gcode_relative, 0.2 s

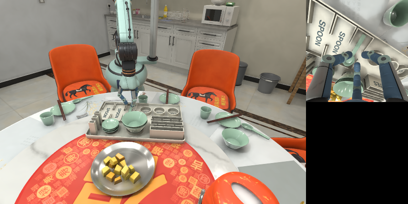R 474 23 108, 1 0 -100, 19 98 0, 27, tips 0 -22 147, 18 11 147, -18 11 146. Base. Camera 1200 28 569, -83 12 -54, 13 99 2

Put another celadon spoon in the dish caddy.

G91 G1 X-1.4 Y-1.6 Z1.2 A0.0 B0.0 C0.0 S36.0
M100 (thumb) 0.0 -6.1 0.8
M100 (index) 5.3 3.0 -0.2
M100 (middle) -5.7 2.9 1.0
